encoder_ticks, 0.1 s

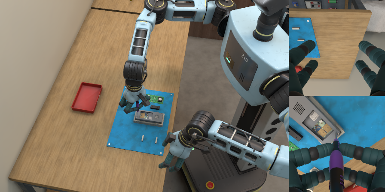R joints 96 22 -102 86 -84 81 -136, 504 -61 79, 1 0 -100, 95 32 1, 3, tips 19 -10 108, 19 9 108, -19 5 106, -19 -5 106. L joints 125 67 -118 120 96 -69 -68, 475 231 174, 31 -17 -94, 48 88 0, 65, tips 19 41 131, 19 -41 131, -19 -41 131, -19 41 131. Torso joints 656. Base. Camera 707 680 1135, -19 -59 -79, -95 31 0
3141,2303,892,3023,1087,2968,500,3,19,-10,108,19,9,108,-19,5,106,-19,-5,106,3472,2813,708,3412,3140,1267,1275,65,19,41,131,19,-41,131,-19,-41,131,-19,41,131,656,0,0,2048

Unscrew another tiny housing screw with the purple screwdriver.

3146,2306,891,3033,1090,2970,598,0,19,0,101,20,-8,93,-19,-8,94,-19,9,94,3472,2813,708,3412,3140,1267,1275,66,19,41,131,19,-41,131,-19,-41,131,-19,41,131,656,0,0,2048
